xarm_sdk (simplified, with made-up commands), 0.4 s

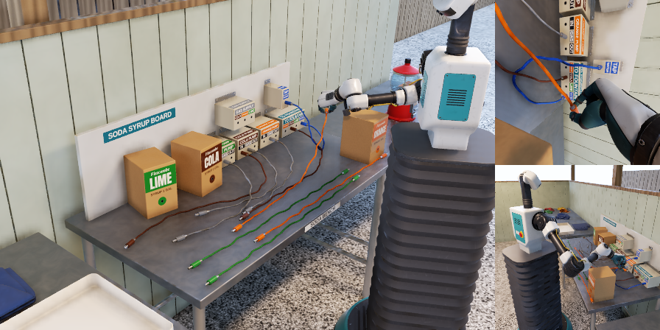R 391 -554 177, -2 -70 -72, 100 1 -4, 3, tips 15 34 124, 17 59 126, 7 45 63, -10 43 56, -22 41 51. Base. Camera 353 1812 1053, 15 -88 -44, -99 -17 1
arm.set_servo_cartesian([391.0, -553.8, 176.7, -176.6, 44.2, 93.2])
arm.set_gripper_position(26)
arm.move_thumb(15.1, 34.2, 124.5)
arm.move_index(16.8, 59.4, 126.2)
arm.move_middle(6.7, 45.0, 62.5)
arm.move_ring(-10.0, 42.9, 55.8)
arm.move_little(-21.8, 41.5, 51.0)
base.move(0.0, 0.0, 0.0)

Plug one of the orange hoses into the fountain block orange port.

arm.set_servo_cartesian([435.0, -571.7, 192.4, -173.1, 44.4, 113.6])
arm.set_gripper_position(4)
arm.move_thumb(18.7, 62.3, 112.5)
arm.move_index(20.5, 32.2, 113.0)
arm.move_middle(6.6, 45.0, 62.4)
arm.move_ring(-10.1, 43.2, 55.6)
arm.move_little(-21.2, 40.6, 51.4)
base.move(0.1, 0.2, 0.0)
